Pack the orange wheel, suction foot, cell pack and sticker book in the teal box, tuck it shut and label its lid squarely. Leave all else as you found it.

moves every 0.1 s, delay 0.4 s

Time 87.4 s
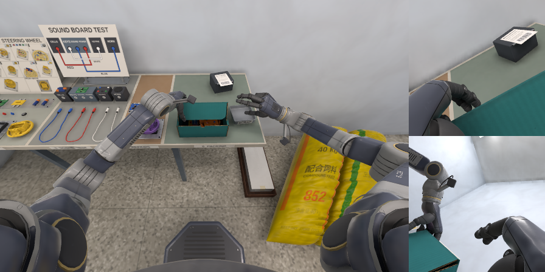C554 R540608368420534549452414483095t515491624i524602626m507602625r490541566l479539560e610576285 L476620376520596519502519402078t516500625i524408626m506405625r490460563l478460557e412604289 E500554

L499506494507500500500
L499508495507500500500
L499509495507500500500t499497500i499506500
L499509495506500501500e501510486
L499508495505500501500e500507489
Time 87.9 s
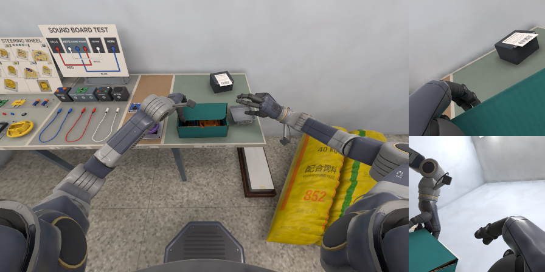C554 R540608368420534549452414483095t515491624i524602626m507602625r490541566l479539560e610576285 L476622374521594528502528404075t516497625i524409625m506406625r490460563l478460557e412608284 E500554

L499506497503500500500
Li500506501
hold
hold
L500501497499499500500
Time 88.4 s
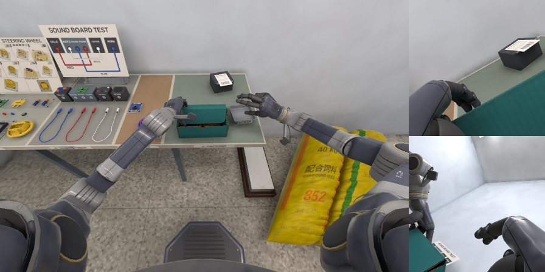C554 R540608368420534549452414483095t515491624i524602626m507602625r490541566l479539560e610576286 L476625373520591537502537407075t516498625i523409625m506406625r490460563l478460557e412613276 E500554

L501501496
L501501496497499500500
L501502497496499500500
L500503498496500500500
L500503498496500500500
L500502498497500500500i499506500
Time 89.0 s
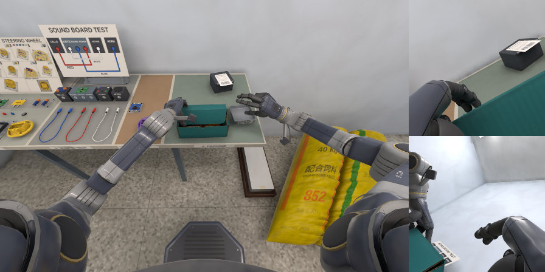C554 R540608368420534549452414483095t515491624i524602626m507602625r490541566l479539560e610576285 L476625372520591536503536407076t516498625i524409625m506406625r490460563l478460557e413613277 E500554

hold
hold
Lt501496501
R500500499500501500500t500505500i500498500m500496500 L500502499498500500500t501497500i500504500m500503500
R501501499497508501500t500513500i500490500m500488500e507501489 L500500497494500500500t500499500i500501500m500501500
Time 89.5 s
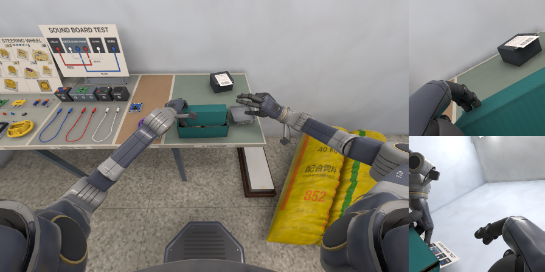C554 R540608368420534549452414483095t515491624i524602626m507602625r490541566l479539560e610576286 L477625372520593532503532405076t515498625i523409625m506406625r490460563l478460557e413612278 E500554

R502503499494515503500m500488500 L500498495490500500500t500501500i500499500m500499500
R502503498492518503500t500511500i500491499m500488500 L501499494487500500500t500502500i500498500m500498500
R502502498491519502500t500512500i500490500m500488500 L501501494484500500500t500503500i500498500m500499500
R501501499491519501500t500514500i500489500m500488500e509508474 L500505495483501499500t500502500
R501501500490518500500t500512500i500488500m500488500 L500506497483501499500m500502501
R500502500489517500500t500510500i500489500m500488500 L500506499485500499500m500503501
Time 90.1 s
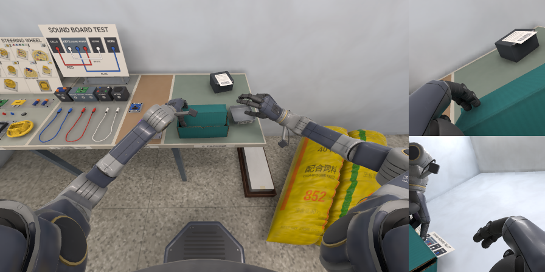C554 R541609368429537561453412499071t515505624i524591626m507589625r490541566l479539560e615578277 L477624370520596521504521402081t516499625i524406625m507401625r490460563l478460557e412609283 E500554

R500501501489517500500t500509500i500488500m500489500 L500506499487500499500m500504501
R500500501488517499500t500508500i500489500m500495500 L500507498490500500500m500504501
R501500500487516498500t500503500i500494500m500496500 L500507498493500500500m500505501
R500500500486515498500t500503500i500496500 L500506498
R500500501486515499500t501506499i499496499m500495499r500500499l500500499 L499503498498501500500m499506502e498496502
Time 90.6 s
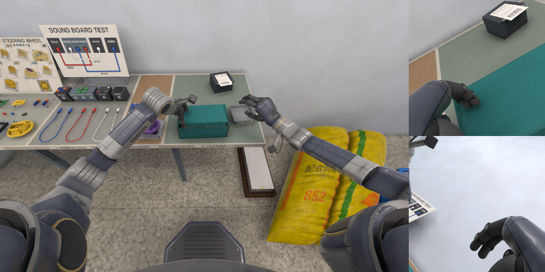C554 R542611369452550573460414532035t515522624i524574626m507570625r490541566l479539560e617586262 L477627368521598495503494400085t515502625i524405625m507399624r490460563l478460557e414602292 E500554

R501501502486515500500t500502500i500499500m500499500r500499500l500501500 L498487498498505501500
R502502502486514500500 L494469498499509502500m499507502
R502502500491509499500 L484464499501516504500t500501500i500499501m500502500r500500501l500500501
R501501498t500499500 L475471499502523505500m500499499r500500502
Rl500499500 L471481499504525505500m500498499l500500502
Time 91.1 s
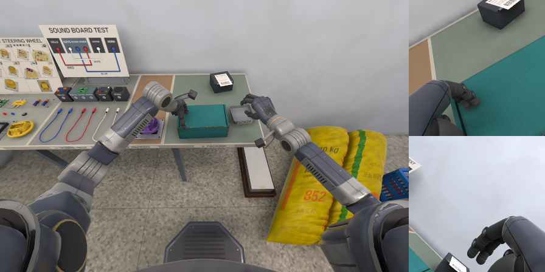C554 R544611370472567569471426560022t515529624i523565625m507565625r490541566l479539559e601611252 L477627368520597490502489401084t515501625i524405625m507401625r490460563l478460557e414599294 E500554

L470488498504525505500r500500502e480490492
L468494497504526505500
Rr500501500 L467498497505525505500l501501501
L467504497505522504500
L470509497504518503500
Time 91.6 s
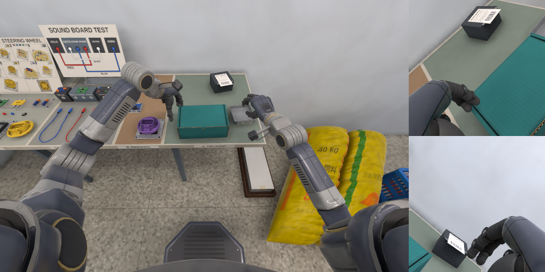C554 R545612370480574564477433571023t515528624i524566626m507566625r490540566l479539560e593617252 L463612368506599489462492408084t515502625i524403626m506404625r490460565l478460559e405591294 E500554

L482507498503510502500
L494502499501503501500
hold
hold
hold
